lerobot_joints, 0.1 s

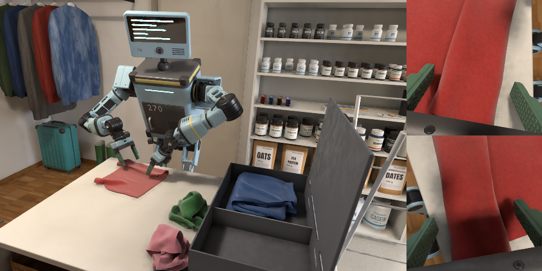R joints 52 41 -56 129 54 -76 169, 348 -79 837, 9 48 -87, 99 -17 1, 95. L joints 116 37 -127 117 92 -31 152, 374 80 834, -8 -49 -87, -99 16 0, 95. Torso joints 444. Base. Camera 1453 667 1467, -90 -28 -35, -31 95 4
{"right_j1.pos": 52.0, "right_j2.pos": 41.3, "right_j3.pos": -56.1, "right_j4.pos": 129.4, "right_j5.pos": 54.4, "right_j6.pos": -76.0, "right_j7.pos": 168.7, "right_grip.pos": 87, "left_j1.pos": 116.4, "left_j2.pos": 37.1, "left_j3.pos": -126.6, "left_j4.pos": 117.5, "left_j5.pos": 91.9, "left_j6.pos": -30.9, "left_j7.pos": 152.2, "left_grip.pos": 87, "t1.pos": 443.9, "forward.pos": 0.0, "left.pos": 0.0, "turn_left.pos": 0.0}

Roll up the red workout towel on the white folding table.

{"right_j1.pos": 50.9, "right_j2.pos": 41.2, "right_j3.pos": -56.2, "right_j4.pos": 128.5, "right_j5.pos": 53.4, "right_j6.pos": -75.0, "right_j7.pos": 167.7, "right_grip.pos": 87, "left_j1.pos": 113.9, "left_j2.pos": 37.5, "left_j3.pos": -125.0, "left_j4.pos": 116.6, "left_j5.pos": 89.8, "left_j6.pos": -31.7, "left_j7.pos": 152.6, "left_grip.pos": 87, "t1.pos": 442.7, "forward.pos": 0.0, "left.pos": -0.1, "turn_left.pos": 0.0}
